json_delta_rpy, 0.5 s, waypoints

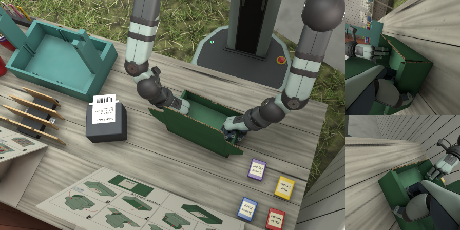R 548 -94 29, 3 -16 -99, -15 97 -17, 5, tips 13 27 104, 20 47 105, 5 43 104, -9 37 47. L 576 104 31, 42 5 -90, 6 99 9, 15, tips 13 -24 104, 20 -52 105, 5 -51 104, -8 -36 48. Base. Camera 920 149 1111, -30 -22 -93, -36 93 -10

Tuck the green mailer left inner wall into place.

{"right": {"position": {"x": 0.1, "y": 0.1, "z": -0.3}, "rotation": {"roll": -0.1, "pitch": 0.0, "yaw": 0.2}, "grip": 0.00, "thumb": {"thumb_x": -1.6, "thumb_y": 19.4, "thumb_z": -7.8}, "index": {"index_x": -2.2, "index_y": -9.8, "index_z": -4.0}, "middle": {"middle_x": -0.2, "middle_y": -3.4, "middle_z": -1.9}, "ring": {"ring_x": 0.1, "ring_y": -0.5, "ring_z": 0.6}}, "left": {"position": {"x": 7.9, "y": -0.1, "z": -9.7}, "rotation": {"roll": -3.7, "pitch": -19.1, "yaw": -0.1}, "grip": 0.01, "thumb": {"thumb_x": -0.8, "thumb_y": -4.8, "thumb_z": -1.1}, "index": {"index_x": -0.3, "index_y": 1.5, "index_z": -0.3}, "middle": {"middle_x": -0.1, "middle_y": 0.2, "middle_z": -0.2}, "ring": {"ring_x": -0.1, "ring_y": 0.9, "ring_z": 1.0}}, "base": {"forward": 0.1, "left": 0.0, "turn_left": 0.0}}
